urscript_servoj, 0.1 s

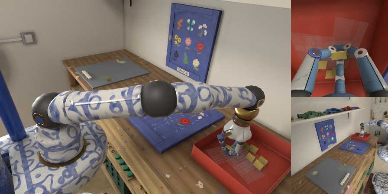R joints 54 70 55 54 -51 76 -66, 585 -331 36, 1 1 -100, 59 81 2, 0, tips 0 -7 145, 6 1 146, -5 5 145. Torso joints 493. Base. Camera 7 -542 593, 51 68 -53, 81 -58 3
servoj([0.9429, 1.2155, 0.9635, 0.9371, -0.8957, 1.3341, -1.1453])
rq_move(255)
set_thumb([0.000, -0.007, 0.145])
set_index([0.006, 0.001, 0.146])
set_middle([-0.005, 0.005, 0.145])
set_torso([0.493])
set_base([0.000, 0.000, 0.0000])

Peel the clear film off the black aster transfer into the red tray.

servoj([0.9259, 1.2330, 0.9552, 0.9144, -0.9018, 1.3259, -1.1471])
rq_move(221)
set_thumb([0.000, 0.010, 0.134])
set_index([-0.019, -0.012, 0.126])
set_middle([0.017, -0.010, 0.125])
set_base([0.000, 0.000, -0.0001])
